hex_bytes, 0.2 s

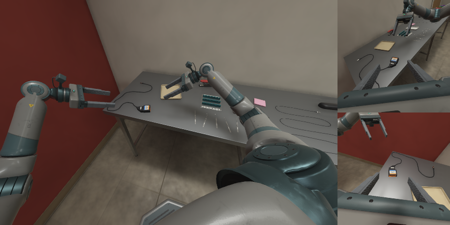R -11 407 597, -83 56 5, 7 1 100, 105. L -320 379 487, 72 50 49, 52 8 -85, 99. Camera 1431, 0 70 71, 100 0 0

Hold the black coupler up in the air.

82C86EA368E873674936085B72D90E75F74B7FF440
